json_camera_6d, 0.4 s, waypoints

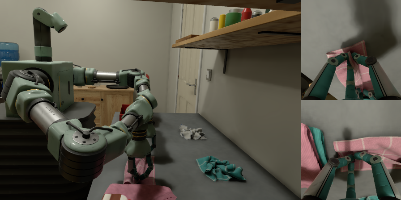R -49 277 739, -4 98 19, 55 -14 83, 7, tips 0 1 144, 12 10 145, -14 9 144. L -26 242 914, -4 98 20, 99 1 16, 0, tips 0 9 148, 5 -4 148, -5 -5 148. Base. Camera 443, 4 -98 -20
{"right": {"position": [-0.049, 0.277, 0.739], "rotation": [-0.837, -0.141, 0.528, 0.545, -0.141, 0.826], "gripper": 0.007, "thumb": [0.000, 0.001, 0.144], "index": [0.012, 0.010, 0.145], "middle": [-0.014, 0.009, 0.144]}, "left": {"position": [-0.026, 0.242, 0.914], "rotation": [-0.160, -0.208, 0.965, 0.986, 0.007, 0.165], "gripper": 0.000, "thumb": [0.000, 0.009, 0.148], "index": [0.005, -0.004, 0.148], "middle": [-0.005, -0.005, 0.148]}, "base": [0.000, 0.000, 0.000]}

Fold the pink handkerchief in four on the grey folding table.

{"right": {"position": [-0.038, 0.276, 0.740], "rotation": [-0.838, -0.141, 0.528, 0.545, -0.139, 0.827], "gripper": 0.000, "thumb": [0.000, 0.009, 0.139], "index": [0.000, 0.000, 0.137], "middle": [-0.005, 0.003, 0.139]}, "left": {"position": [-0.016, 0.241, 0.915], "rotation": [-0.152, -0.202, 0.968, 0.987, 0.014, 0.158], "gripper": 0.018, "thumb": [0.000, -0.011, 0.136], "index": [-0.017, 0.010, 0.130], "middle": [0.017, 0.010, 0.130]}, "base": [0.000, 0.000, 0.000]}
